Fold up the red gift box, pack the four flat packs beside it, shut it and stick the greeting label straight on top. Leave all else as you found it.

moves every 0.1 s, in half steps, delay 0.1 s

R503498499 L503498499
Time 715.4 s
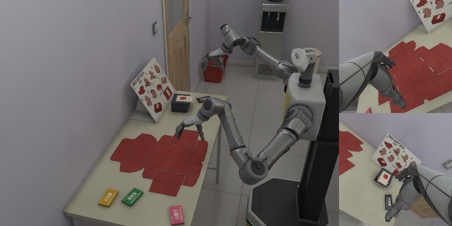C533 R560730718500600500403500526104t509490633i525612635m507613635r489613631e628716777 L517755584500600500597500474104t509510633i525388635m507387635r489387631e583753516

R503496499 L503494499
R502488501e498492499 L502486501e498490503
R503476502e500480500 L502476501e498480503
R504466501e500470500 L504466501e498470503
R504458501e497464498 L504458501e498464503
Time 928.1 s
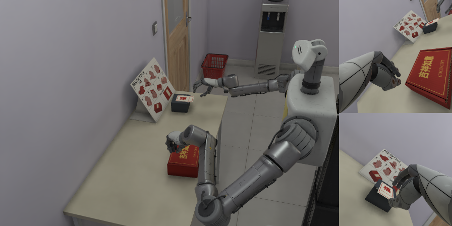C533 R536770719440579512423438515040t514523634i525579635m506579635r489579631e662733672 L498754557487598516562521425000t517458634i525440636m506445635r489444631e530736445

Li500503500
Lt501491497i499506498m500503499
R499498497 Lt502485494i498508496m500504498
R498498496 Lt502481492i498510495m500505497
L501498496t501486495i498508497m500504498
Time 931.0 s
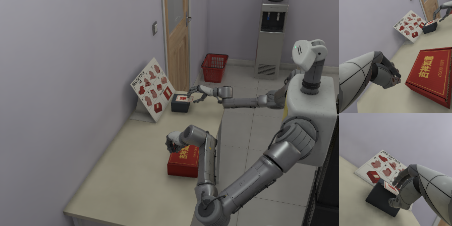C533 R526782721427567515434426514040t514523634i525579635m506579635r489579631e645752659 L498754557487598516562520424000t518455634i525444635m506446635r489444631e530736445

Rt501505500i500496500r500495500
Rt501504500i500496500m500495500r500495500
Rt501503500i500496500m500495500r500495500
Rt501503500i500496500m500495500r500495500
Rt501504500i500496500m500495500r500495500
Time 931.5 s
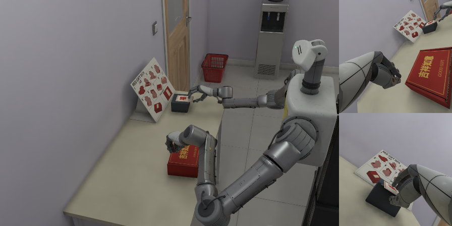C533 R526782721427567515434426514026t515529634i525572635m506571635r489571631e645752659 L498754557487598516562520424000t518455634i525444635m506446635r489444631e530736445

Ri500496500m500495500r500495500
Rt501503500i500495500m500495500r500495500 Lt500496499
Rt501504500i500495500m500495500r500495500 Lt500496499
Ri500495500m500495500r500495500 Lt500496499i499503499
Rt501504500i500495500m500495500r500495500 Lt500496499
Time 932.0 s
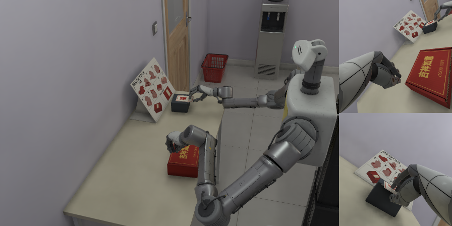C533 R526782721427567515434426514014t516535634i525565635m506564635r489563631e645752659 L498754557487598516562520424000t518455634i525444635m506446635r489444631e530736445

Rt501504500i500495500m500495500r500495500 Lt500496499
Rt500502500i500495500m500500499r500495500 Lt500496499
Rt500499500i500495500m500500499 Lt501497499i499503499
Rt500503499i500499499m500497499r500497500
Rt501509497i499497498m500496499
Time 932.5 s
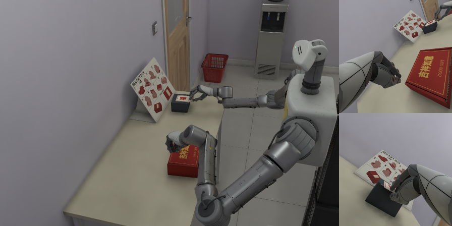C533 R526782721427567515434426514007t516537635i525559636m506560635r489556632e645752659 L498754557487598516562520424000t518454634i525444636m506446635r489444631e530736445

Rt502515495i499495497m500495498r500498499
R501494498t501510498i499496499m500496499r500497499
R501488498t500508498i499497499
R499478497t500506499i499496499 Li500502499
R498466496t500507498i499495498m500497499r500496498
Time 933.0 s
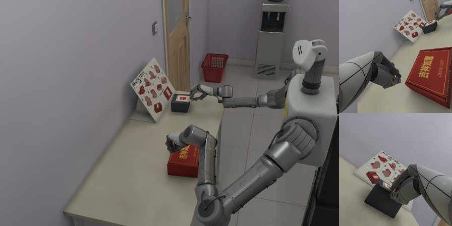C533 R526780721427567515435426513000t517541634i525557635m507558635r489555632e646751660 L498754557487598516562520424000t518455634i525444636m506446635r489444631e530736445

R498456496t500508497i499495498r500496498
R499452497t500509497i499495498m500497499r500499499
R502446497t500509497i499494498m499496498
R507436497t499509497
R509430497t499509497 Li499503499
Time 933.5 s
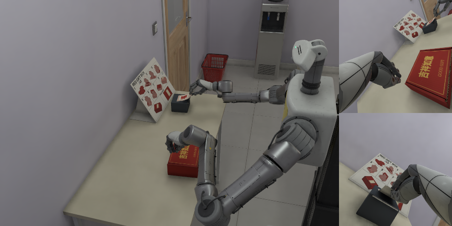C533 R525769721427567515434426514000t517543633i524556634m507556635r489552630e649747664 L498754557487598516562520424000t518454634i525444635m506446635r489444631e530736445

R509428497t499509497 Lt500496499
R508444496t499509497
R503472495t499509497
Rt499509497
Rt499509497
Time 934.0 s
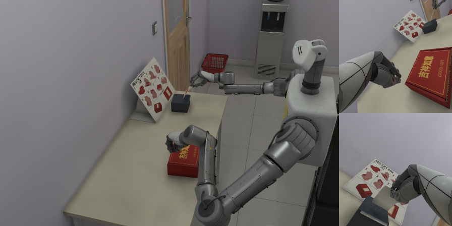C533 R527755721427567515434426514000t517543633i524555634m506556635r489552630e655738669 L498754557487598516562520424000t518454634i525443635m506446635r489444631e530736445

Rt498509497
R498490474499496497500t498509497
R489482433499490487500t498509497
R482476404499486480500t498509497
R480474393497484479500t498509497 Lt501497498
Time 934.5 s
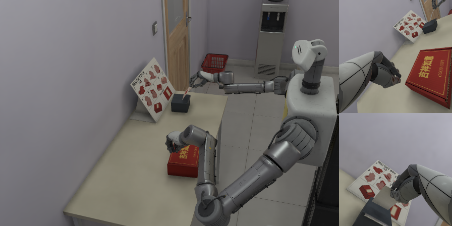C533 R525754714430570512431429512000t517543633i524555634m506556635r489552630e657734672 L498754557487598516562520424000t518454634i525443635m506446635r489444631e530736445

R481476391497486479500t498509497 Lt501497498
R482480394498486482500t497509497 Lt501497499
R486484395498492489500t497509497
R490492392498500499500t497509497e488494504
R493496387501502506500t497509497
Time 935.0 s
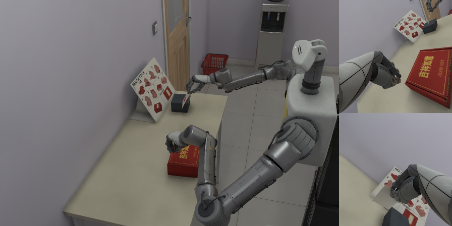C533 R520750686441581504419441505000t517543633i524555634m506556635r489552630e657715680 L498754557487598516562520424000t518455634i525444635m506446635r489444631e530736445

R492496389502504508500t497509497
R491498388501506510500t496509497
R489498390501506510500t496509497e469558477
R489498390501506510500t496509497
R491498388502504508500t496509497
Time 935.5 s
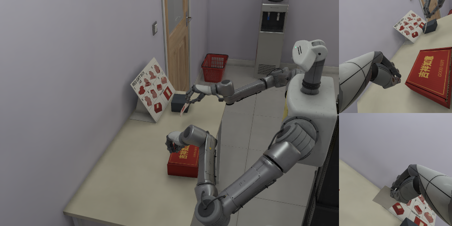C533 R518749657436576508424435509000t517543633i524555635m506556635r489552630e653726676 L498754557487598516562520424000t518455634i525444635m506446635r489444631e530736445

R491500388502504508500t496509497e451568462
R491498388501506510500t496509497e445570456
R491500391501506510500t495509497e446572447
R492500393501504510500t495509497e450572438
R497504400503502514500t495509497e462570431
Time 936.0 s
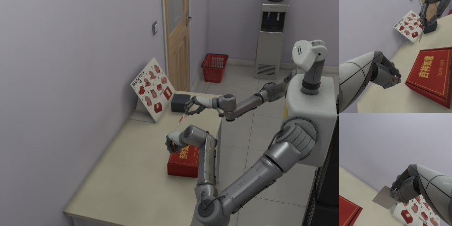C533 R515749627430570512431429512000t517543633i524555635m506556635r489552630e641745665 L498754557487598516562520424000t518455634i525444635m506446635r489444631e530736445

R502508403503500517500t495509497e475568430
R504512407502500518500t495509497e483564428
R502512410502500518500t495509497e486556428
R502512410504498519500t494509497e484548430
R502512410504498519500t494509496i499493497e485542432
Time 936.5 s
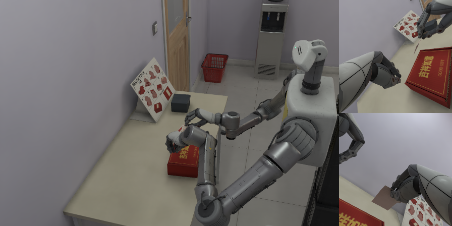C533 R514751602420559515442419511000t517543634i524555635m506556635r489552630e634763646 L498754557487598516562520424000t518455634i525444635m506446635r489444631e530736445

R506522430503498514500t494509496e494532448
R511542466t494509497e511516476
R516552491t494510497i499494498e521506494
R519548501t494510497e522502500
R520540499t494510497e519502501
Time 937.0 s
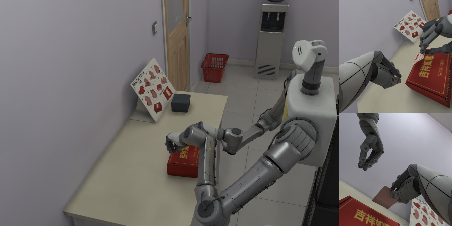C533 R515759587415550516451413509000t517543634i525555634m506556635r489552630e635770635 L498754556487598516562521424000t518455634i525444635m506446635r489444631e530736445

R518532498t494510496
R517526497t494510496m500496499
R517526497t494510496
R516528498t494510496
R513528499t495510496
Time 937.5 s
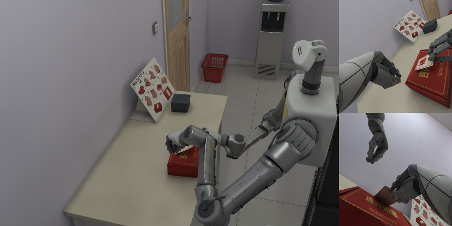C533 R520768587415550516451414509000t517543634i525555635m506556635r489552630e640771634 L498754556487598516562520424000t518455634i525444635m506446635r489444631e530736445

R508520498t495510496
R504510501t495510496
Rt495511496
Rt495511496
R503498499t495511496
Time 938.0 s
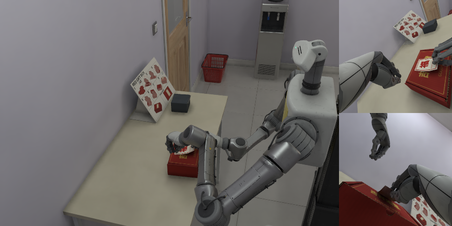C533 R521773587415550516450414509000t517543633i525555635m506556635r489552630e642771634 L498754556487598516562520424000t518455634i525444635m506446635r489444631e530736445

Rt495511496
Rt495511496
R502500501t495510496
Rt495510496
Rt495511496
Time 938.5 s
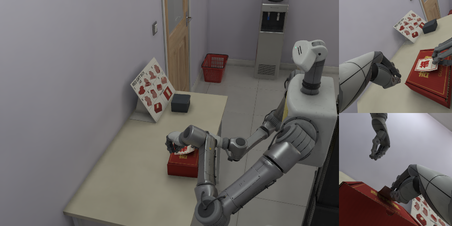C533 R521773587415550515450414509000t517543633i525555635m506556635r489552630e642771634 L498754556487598516562520424000t518455634i525444635m506446635r489444631e530736445

R503498499t495511496
Rt495511496
Rt495511496 L502502504499502502500
Rt495511497 L503512521494514498500
R500498500t495511497 L504524541486526496500
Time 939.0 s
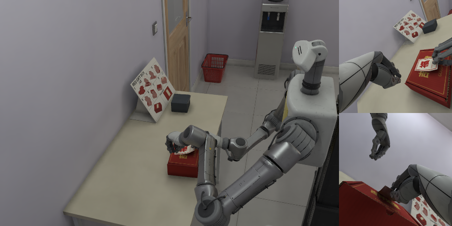C533 R521773587415550516450414509000t517543633i525555635m506556635r489552630e642771634 L498754557487598516562520424000t518455634i525444635m506446635r489444631e530736445

R499498502499502502500t495511496m500496498 L502530552483530493500
R499498502t495511496i499493498m500495498 L502530554483532493500
R499498497t495511496 L503528553483532493500
R499498497t495511496 L506528552483532493500
Rt495511496i498494497 L504528551483532493500
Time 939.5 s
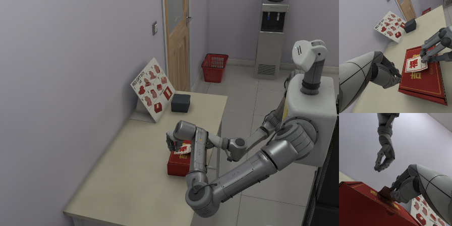C533 R521773587415550516451413510000t517543634i525554635m506555636r489552630e642771634 L498762569495600503539505408000t518455634i525444635m506446635r489444631e522729458

R500498500t495511496 L504530551483532493500
R498498499500502500500t495511496 L504530551483532493500
Rt495511496m500496498 L506530552484530494500
Rt495511496 L509530544491518496500
Rt495511496 L514532533498506499500
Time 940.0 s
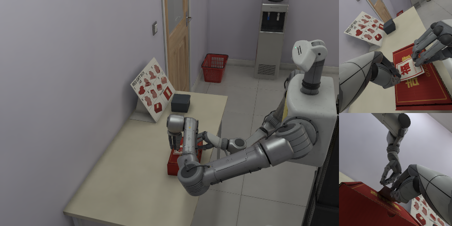C533 R520773587415550517451413510000t517543634i525555635m506555636r489552630e641772633 L499771583500599487510487401000t518455634i525444635m506446635r489444631e516722478

Rt495511496 L513532523
Rt495511496 L509530516
Rt495511496 L503526507
Rt495511496 L503524499
Rt495511496 L502520497
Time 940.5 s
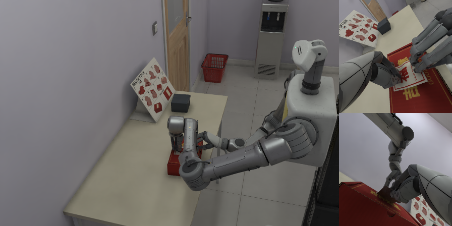C533 R520773587415550517451413510000t517543634i525555635m507555636r489552630e641772633 L501779589500599486508486401000t518455634i525445635m506446635r489444631e518726485

Rt495512496 L502518494t501496499i500499501
Rt495512496 Lt501496498
Rt495511496 Li501498501
Rt496509497i499495498m500497498 Li501497501
Rt499503499i500498499m500499499
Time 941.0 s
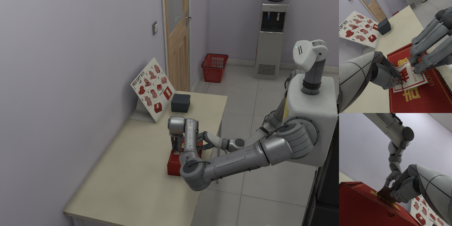C533 R520773587415550517451413510000t517543634i525555635m507555636r489552630e641772633 L501779590500599487507487401000t517458634i524448634m506448634r489444631e518726485

Rt500499500i500501500m500501500 Lt501496498
Rr500501500 Li501496501
Rt500499500i500501500m500501500r500502500
Rt500499500i500501500m500501500r500502500 Lt501496499
Rt499497500i500503500m500503500r500504500
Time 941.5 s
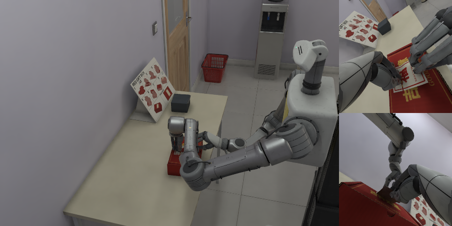C533 R520773587415550517451413510000t517541634i525556635m507557636r489553630e641772633 L501780590500599487508487401000t517458633i524448634m506448634r489444631e518726485

Rt499492500i500508500m500508500r500509501 Lt501497499
Rt498487500i500512501m500512500r500513501 Li501496502
Rt498487500
R500500500t498489499r500508500
Ri500502500
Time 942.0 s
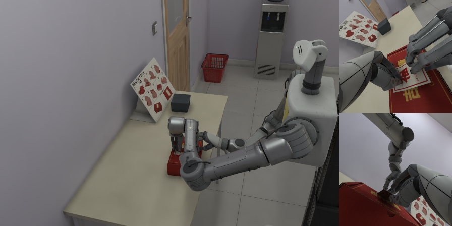C533 R520773586415550517451413510022t515529634i525568636m507568635r489566631e641772633 L501780590500599487508487401000t517458633i524447634m506448634r489444631e518726485

hold
Rt500500501
Rt500501501 Li502495502
Rt500503501 Lt501497499
Rt500503500
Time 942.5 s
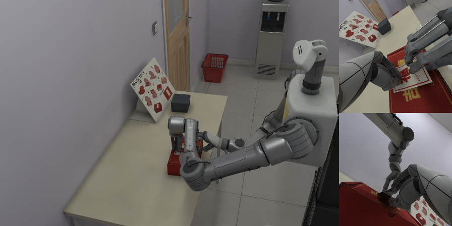C533 R520773586415550517451413510029t514524634i525570636m507570636r489570631e641772633 L501780590500599487508487401000t517458633i525448634m506448634r489444631e518726485

Rt501503500
Rt500503500
hold
R498500499t500502500 Lt500498499
Li501494502
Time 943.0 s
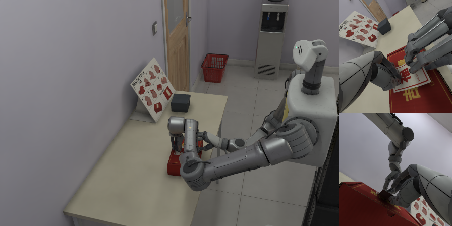C533 R520773587415550517451413510024t515529634i525570636m507570636r489570631e641772633 L501780590500599487508487401000t517458633i525448634m506448634r489444631e518726485

hold
hold
hold
R507498497
R512498496
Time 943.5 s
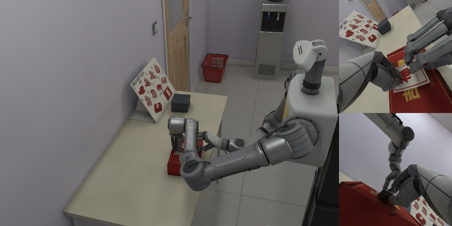C533 R520773587415550517451413510024t515530634i525570636m507570636r489570631e641772633 L501780590500599487508487401000t517458633i524447633m506448634r489444631e518726485

R516498494
R521496494
R525498495t500501500e513496506
R531500494t500502500
R545498489
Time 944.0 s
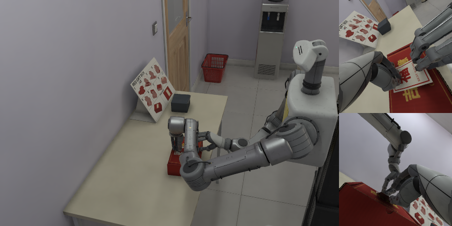C533 R525773586415550517451413510023t515530634i525570636m507570636r489570631e644772633 L501780590500599487508487401000t517458633i524447634m506448634r489444631e518726485

R555492493501500498500 L501512491
R542484521499496487500 L501494491i502494502
R523478552497492476500e530466556 L506478492
R517474569497490472500e519450575 L529476493t501493497i500501499m500501499
R518472570497490472500e513440581 L552486491t504481492i497511496m500505497
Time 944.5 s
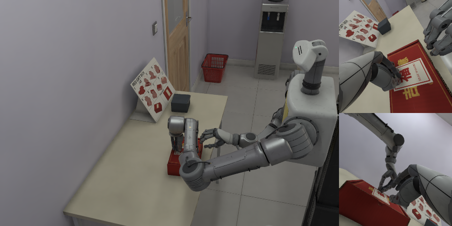C533 R535771590420558514443419510022t515532634i525570636m507570636r489570631e655768639 L501778589500599486508486401000t517457633i526442635m506447635r489444631e517725484

R518470567497490472500e507432584 L550504490t506471485i495517492m500508495
R516472566497492472500e498420585 L532518492t504480491i497513495m500506497
R514474565498492470500e494406588 L513526494t502490496i500509497m499503499
R513474567498492470500e496394586 L502526497t500499499i502505499m499500500
R515474568498492470500e498382583 L501520496t499506502i500499501m500498501
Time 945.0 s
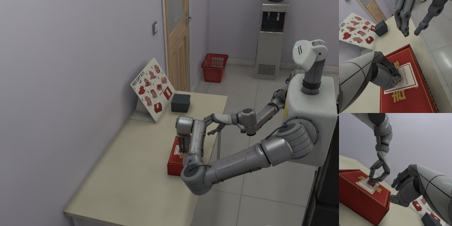C533 R540764608438578505422437505022t515532634i525570636m507570636r489570631e657747663 L510779588500599486508487401000t519451631i526444635m507448634r489444631e519729482

R514476562499492473500e499384569 L502516494t499504501i500497501m500498501
R507484536499494483500e499424540 L500500493t500503500
R501492513e497470515 L504484491
Re496496502 L527480489
L552486487t502487495i499506497m500503498
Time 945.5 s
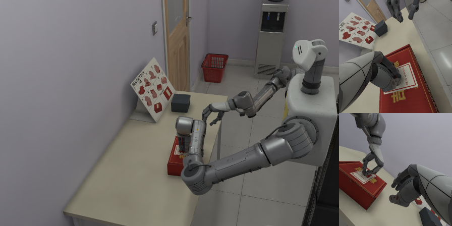C533 R543761621453588500412453501022t515532634i525570636m507570636r489570631e657724677 L511779587500599486508486401000t517458632i526443635m506447635r489444631e519728482

L550502490t505474489i497514493m500507496
L532516492t498510502i500499501m500499500
L514524497t498511504i500498502
L504526498t498510503m500497501
L499518494
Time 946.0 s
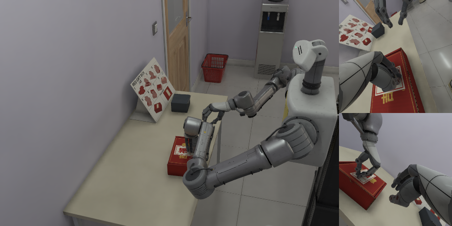C533 R543760621453588500412453501022t515532634i525570636m507570636r489570631e657724677 L520780586500599487508487401000t517459632i526445635m506447634r489444631e521732480

L498518492t500499500i501496501
hold
Lt500499501m500499501
Lt500498501i500496502
Lt500497500
